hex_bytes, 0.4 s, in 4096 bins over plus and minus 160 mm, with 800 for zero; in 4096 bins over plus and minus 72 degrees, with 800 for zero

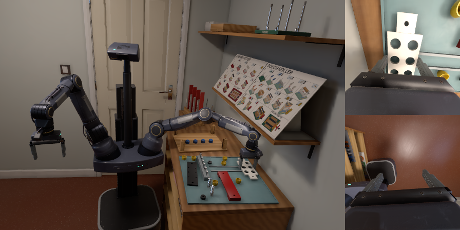R -546 591 873, 0 100 0, -96 0 -28, 110. L 506 746 1096, 0 100 0, -100 0 -8, 79. Base. Camera 772, 2 37 93, 100 -7 0

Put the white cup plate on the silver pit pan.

80080080080080080000080C84F7058008008005BB800800800
